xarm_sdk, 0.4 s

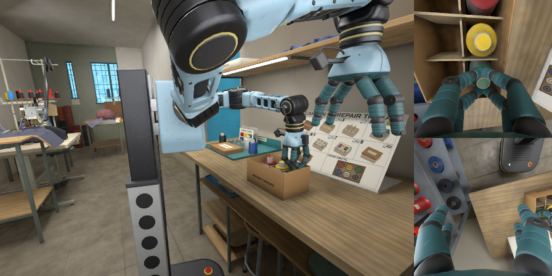R 335 -441 295, 0 0 -100, 0 100 0, 112, tips 19 -66 131, 19 66 131, -19 66 131, -19 -66 131. L 439 -156 98, 11 2 -99, 96 25 11, 0, tips 19 4 130, 19 -5 131, -19 -5 130, -19 5 131. Base. Camera -2 -739 354, 19 96 -20, 98 -20 -5
right.set_servo_cartesian([335.0, -441.4, 295.3, 179.9, -0.1, -180.0])
right.set_gripper_position(850)
right.move_thumb(18.6, -65.9, 131.2)
right.move_index(18.6, 65.7, 131.2)
right.move_middle(-18.6, 65.7, 131.2)
right.move_ring(-18.6, -65.7, 131.2)
left.set_servo_cartesian([439.2, -155.5, 97.7, 173.6, 0.4, 104.8])
left.set_gripper_position(0)
left.move_thumb(18.9, 4.0, 129.7)
left.move_index(18.6, -5.2, 130.9)
left.move_middle(-18.6, -4.5, 130.5)
left.move_ring(-18.6, 4.9, 130.7)
base.move(0.0, 0.0, 0.0)

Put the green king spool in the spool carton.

right.set_servo_cartesian([334.8, -441.4, 295.3, 180.0, -0.1, -180.0])
left.set_servo_cartesian([439.1, -155.5, 92.2, 173.5, 0.5, 104.7])
left.move_thumb(19.0, 0.0, 126.7)
left.move_index(18.6, 5.8, 124.9)
left.move_middle(-18.6, 5.5, 124.5)
left.move_ring(-18.6, -5.1, 124.7)
base.move(-0.1, 0.1, 0.0)
